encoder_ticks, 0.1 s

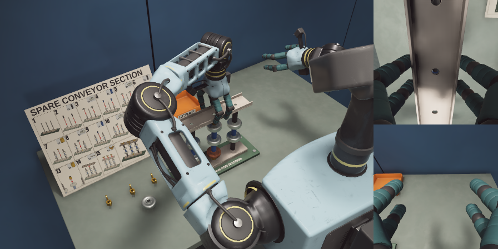R joints 40 66 -30 125 38 -62 136, 585 -271 284, 90 8 -44, 9 -100 -1, 81, tips 19 -48 131, 19 50 131, -19 50 131, -19 -50 131. L joints 115 14 -107 80 -64 85 66, 494 23 235, 0 0 -100, 100 9 0, 50, tips 18 32 130, 19 -33 131, -19 -33 131, -19 32 131. Torso joints 723. Base. Camera -214 439 941, 67 -30 -68, -44 -90 -4
2502,2797,1705,3471,2479,1346,3599,81,19,-48,131,19,50,131,-19,50,131,-19,-50,131,3359,2210,834,2954,1318,3018,2798,50,18,32,130,19,-33,131,-19,-33,131,-19,32,131,723,0,0,2048

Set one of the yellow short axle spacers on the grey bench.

2501,2799,1705,3471,2479,1347,3600,61,19,-36,131,19,38,131,-19,38,131,-19,-38,131,3380,2220,848,2948,1331,3047,2789,35,18,13,125,19,-2,121,-19,-2,121,-19,3,122,723,0,0,2048
